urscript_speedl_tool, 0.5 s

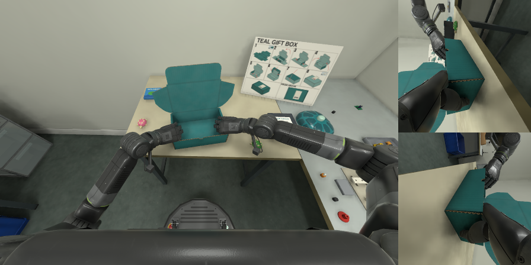R 115 529 405, -12 72 69, -99 -4 -13, 4, tips 11 38 125, 21 56 123, 5 58 123, -13 58 122, -27 59 109. L -121 527 361, -8 71 70, -98 5 -17, 4, tips 10 -37 125, 21 -55 124, 5 -56 124, -12 -57 121, -28 -57 110. Base. Head 0 52. Camera 556, 0 82 57, 100 0 0

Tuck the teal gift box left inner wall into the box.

speedl(in_tool([-0.005, -0.013, 0.002, 0.22, -0.02, 0.22]), a=5) # right
rq_move(254) # right
set_thumb([0.000, 0.000, 0.000]) # right
set_index([0.000, 0.000, 0.000]) # right
set_middle([0.000, 0.000, 0.000]) # right
set_ring([0.000, 0.000, 0.000]) # right
set_little([0.000, 0.000, 0.000]) # right
speedl(in_tool([-0.044, -0.017, 0.048, 0.18, 0.01, 0.18]), a=5) # left
rq_move(254) # left
set_thumb([0.000, 0.000, 0.000]) # left
set_index([0.000, 0.000, 0.000]) # left
set_middle([0.000, 0.000, 0.000]) # left
set_ring([0.000, 0.000, 0.000]) # left
set_little([0.000, 0.000, 0.000]) # left
set_base([0.000, 0.000, 0.000])
set_head([0.00, 0.00])
